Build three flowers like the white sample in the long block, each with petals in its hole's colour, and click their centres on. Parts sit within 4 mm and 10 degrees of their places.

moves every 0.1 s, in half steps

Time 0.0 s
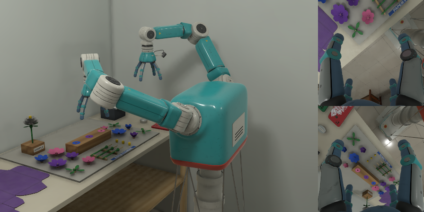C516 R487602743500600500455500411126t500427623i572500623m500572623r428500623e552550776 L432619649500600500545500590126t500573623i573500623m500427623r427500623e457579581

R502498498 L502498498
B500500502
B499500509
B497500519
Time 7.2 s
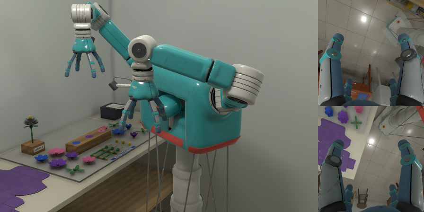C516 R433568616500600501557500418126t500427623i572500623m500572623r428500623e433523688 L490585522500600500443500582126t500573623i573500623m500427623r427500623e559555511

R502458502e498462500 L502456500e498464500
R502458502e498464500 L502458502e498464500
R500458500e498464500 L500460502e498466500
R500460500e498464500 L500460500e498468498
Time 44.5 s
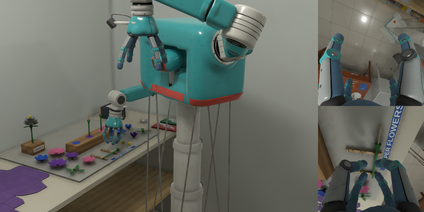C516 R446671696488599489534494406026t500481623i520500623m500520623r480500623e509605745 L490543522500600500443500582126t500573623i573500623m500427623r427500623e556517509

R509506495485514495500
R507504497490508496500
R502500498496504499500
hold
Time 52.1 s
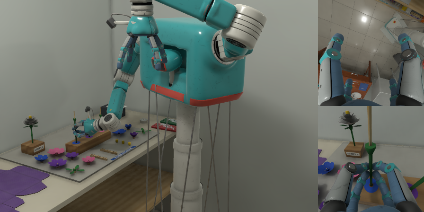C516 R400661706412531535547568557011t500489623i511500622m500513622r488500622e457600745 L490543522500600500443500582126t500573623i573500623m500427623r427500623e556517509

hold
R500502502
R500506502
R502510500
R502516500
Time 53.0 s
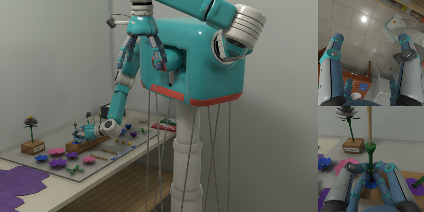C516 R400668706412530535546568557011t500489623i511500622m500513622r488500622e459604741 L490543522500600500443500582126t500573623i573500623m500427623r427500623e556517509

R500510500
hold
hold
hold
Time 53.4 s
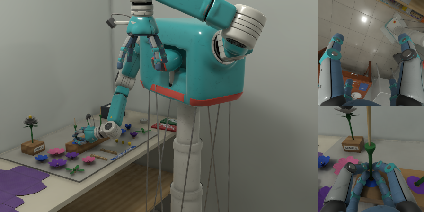C516 R400670706411530535546568557011t500489623i511500622m500513622r488500622e459604741 L490543522500600500443500582126t500573623i573500623m500427623r427500623e556517509

Rt500499500i499500500r501500500
Rt500496500i503500500m500503500r498500500
Rt500493501i507500501m500506501r494500501
Rt500493501i509500501m500507501r493500501
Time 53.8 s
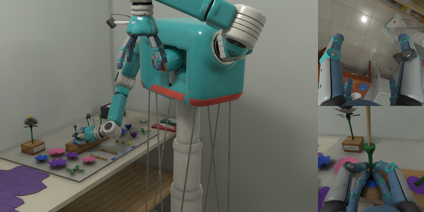C516 R400670706412530535546568557017t500485623i513500622m500515623r486500623e459604741 L490543522500600500443500582126t500573623i573500623m500427623r427500623e556517509

hold
Rt500498500i504500500r497500500
hold
hold
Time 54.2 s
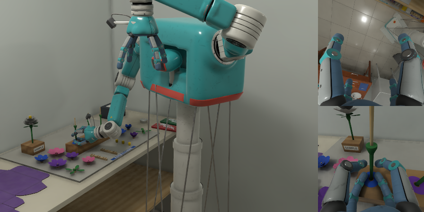C516 R400670706412530535546568557026t500481623i520500623m500520623r481500623e459604741 L490543522500600500443500582126t500573623i573500623m500427623r427500623e556517509

R508496499
R519494495
R537490488498502500500
R553482485496504499500
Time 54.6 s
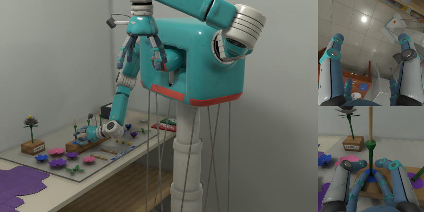C516 R404669705412531536546569556026t500481623i520500623m500520623r480500623e460605741 L490543522500600500443500582126t500573623i573500623m500427623r427500623e556517509

R562480492492510501500
R559484508486520502500
R551488521479528503500
R540490527477530502500
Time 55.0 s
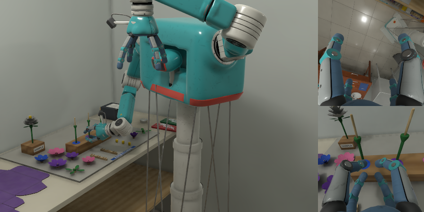C516 R417665706417535544553574542026t500481623i520500623m500520623r480500623e468606743 L490543522500600500443500582126t500573623i573500623m500427623r427500623e556517509

R535492530479528503500
R533494530479528505500
R534494528477530504500
R535494530479530503500
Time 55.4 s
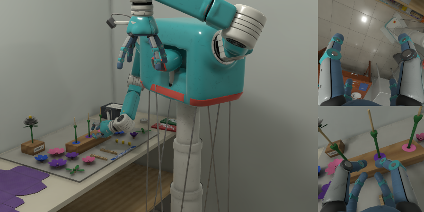C516 R425665713428541555558580516026t500481623i520500623m500520623r480500623e475606746 L490543522500600500443500582126t500573623i573500623m500427623r427500623e556517509

R535492530479528503500
R533492530477528502500
R533492530477528502500
R533494530479528503500
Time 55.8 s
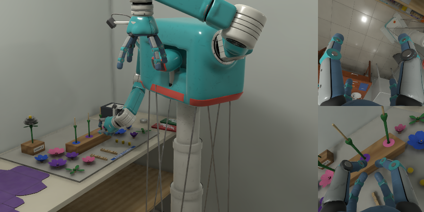C516 R433663719440551562557581490026t500481623i520500623m500520623r480500623e482605750 L490543522500600500443500582126t500573623i573500623m500427623r427500623e556517509

R533494530479528503500
R533492530479528503500
R533492530479528503500
R533494532479528503500
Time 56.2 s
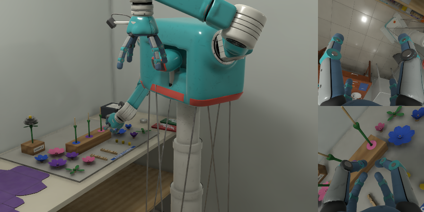C516 R440663726453560565551578465026t500481623i520500623m500520623r480500623e490602754 L490543522500600500443500582126t500573623i573500623m500427623r427500623e556517509

R533496532477528502500
R533496532477528502500
R533496532479528503500
R533496532479528503500
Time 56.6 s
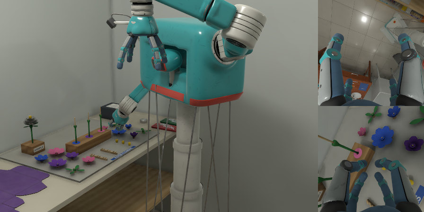C516 R448662733466570563540571442026t500481623i520500623m500520623r480500623e499597758 L490543522500600500443500582126t500573623i573500623m500427623r427500623e556517509

R533496532477528502500
R533498534477530502500
R530500536479530503500
R530500536479528503500
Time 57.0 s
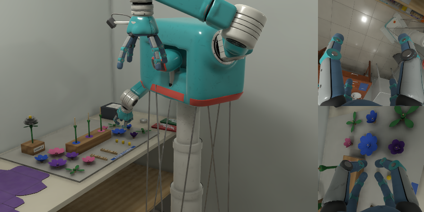C516 R455663740479580557523560424026t500481623i520500623m500520623r480500623e508590762 L490543522500600500443500582126t500573623i573500623m500427623r427500623e556517509

R531500534479526503500
R530502536477528502500
R530502536477528502500
R530502536479528503500
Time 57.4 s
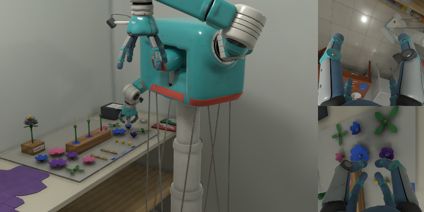C516 R462664748488588546504546412026t500481623i520500623m500520623r480500623e517582765 L490543522500600500443500582126t500573623i573500623m500427623r427500623e556517509

R528504535479528503500
R530504538477528502500
R530504538477528502500
R528506537479528503500
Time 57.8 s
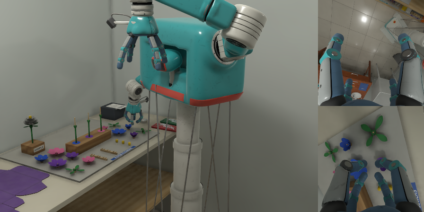C516 R468665755496595532484531406026t500481623i520500623m500520623r480500623e524574766 L490543522500600500443500582126t500573623i573500623m500427623r427500623e556517509

R528506537479528503500e527474498
R528506537480528501500e530480493
R528508539480528501500e541498476
R530508540477528502500e545514463
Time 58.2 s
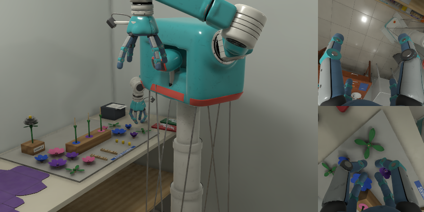C516 R474668763500599517463516408026t500481623i520500623m500520623r480500623e531571764 L490543522500600500443500582126t500573623i573500623m500427623r427500623e556517509

R530508538479528503500e538514466
R527506535481526503500e522510477
R520506528486520502500e510506488
R513504518490514500500e505502495
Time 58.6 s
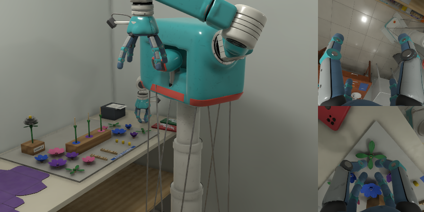C516 R480670770501600503446503416026t500481623i520500623m500520623r480500623e537573759 L490543522500600500443500582126t500573623i573500623m500427623r427500623e556517509

R507502509494508501500
hold
R502498500
hold
hold
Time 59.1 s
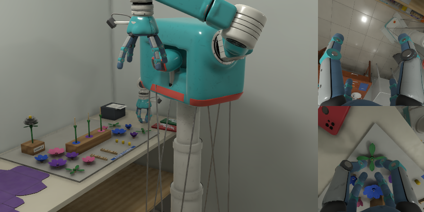C516 R481670771500600500443500418026t500481623i520500623m500520623r480500623e537573758 L490543522500600500443500582126t500573623i573500623m500427623r427500623e556517509

R498508498
R498518498
R497534495
R497544495
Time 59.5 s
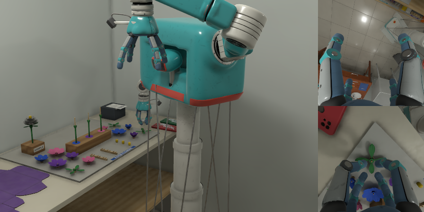C516 R480675770500600500443500418026t500481623i520500623m500520623r480500623e536576758 L490543522500600500443500582126t500573623i573500623m500427623r427500623e556517509

R498544498
R500540500
R500530500
R500518500
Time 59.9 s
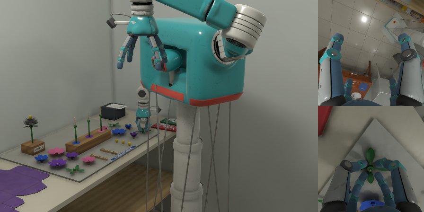C516 R480684770500600500443500418026t500481623i520500623m500520623r480500623e532581756 L490543522500600500443500582126t500573623i573500623m500427623r427500623e556517509

R500508500
hold
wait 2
R500498502t500506500i495500500m500494500r505500500
R498498502
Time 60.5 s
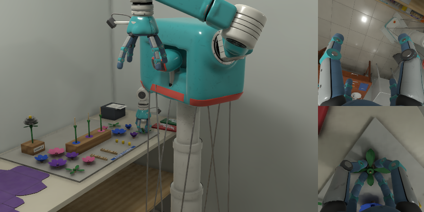C516 R480685770500600500443500418024t500482624i519500623m500519624r481500623e532582756 L490543522500600500443500582126t500573623i573500623m500427623r427500623e556517509

Rt500506500i495500500m500494500r505500500
Rt500504500i495500500m500495500r505500500
Rt500504498i496500498m500495497r505500498
R500496500t500505498i494500498m500493497r506500498
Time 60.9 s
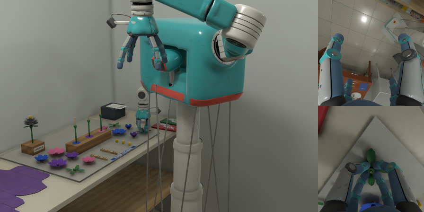C516 R480685770500600500443500418012t500488623i513500623m500513624r487500623e531582756 L490543522500600500443500582126t500573623i573500623m500427623r427500623e556517509

R500486500t500500499i498500500m500499499r501500500
R500474500t500501500i500500501m500499500
R498458500t500503499i497500499m500495498r504500498
R492446497500496500500t500504498r505500497e515472507
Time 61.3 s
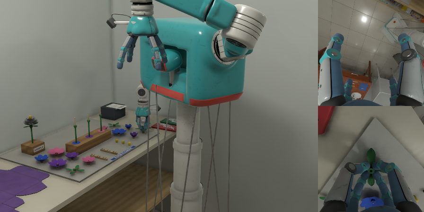C516 R479680770500600500443500418011t500488623i513500623m500513623r487500623e533579758 L490543522500600500443500582126t500573623i573500623m500427623r427500623e556517509

R474432485500486500500t500504498i496500497r505500497e508470514
R454424474500474500500r504500498e494470523
R439422465500466500500i496500498e487490516
R433422464498464498500e486516502
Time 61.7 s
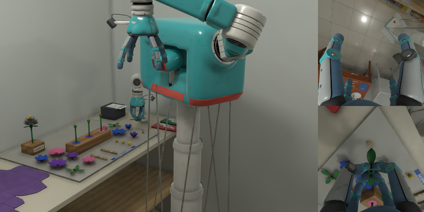C516 R470664765500600500459500409010t500489623i512500622m500512623r488500622e533574761 L490543522500600500443500582126t500573623i573500623m500427623r427500623e556517509

R433424464498464498500e481532495
R433424462500464500500e473540493
R433424462500462500500e462540498
R431426464500462500500e446522517
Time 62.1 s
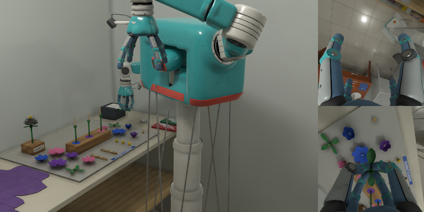C516 R456647757500600500486500401010t500489623i512500622m500512623r488500622e527582760 L490543522500600500443500582126t500573623i573500623m500427623r427500623e556517509

R427434463500464500500e429504535
R426444461500464500500e416498538
R426458459498466500500e411502532
R429474462498468500500e412494530
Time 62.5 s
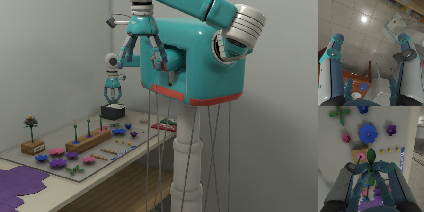C516 R440635749500600500514500401010t500489623i512500622m500512623r488500622e510582767 L490543522500600500443500582126t500573623i573500623m500427623r427500623e556517509

R446486473500476500500e432492521
R467494482500486500500e456496509
R485498491
R496498497
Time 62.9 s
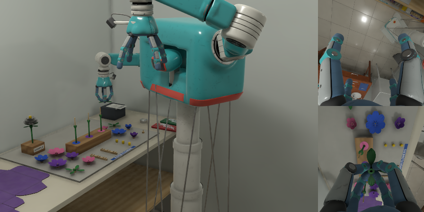C516 R431633744501600500526500403010t500489623i512500622m500512623r488500622e499581770 L490543522500600500443500582126t500573623i573500623m500427623r427500623e556517509

hold
hold
R495504507
R488510512m500494497r503500499
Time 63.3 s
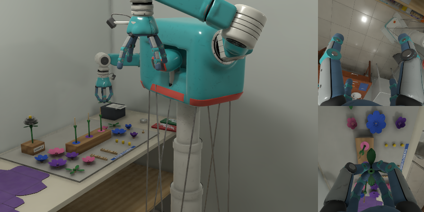C516 R430634745500600500526500403010t500489623i512500622m500512623r488500622e498581770 L490543522500600500443500582126t500573623i573500623m500427623r427500623e556517509

R476520520
R469526525
R476528520
R488526512
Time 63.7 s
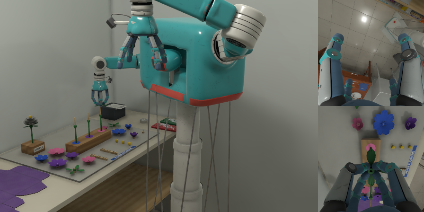C516 R425640749501600500526500403010t500489623i512500622m500512623r488500623e494583770 L490543522500600500443500582126t500573623i573500623m500427623r427500623e556517509

R495520505
R500516502
R502514500
R500510500
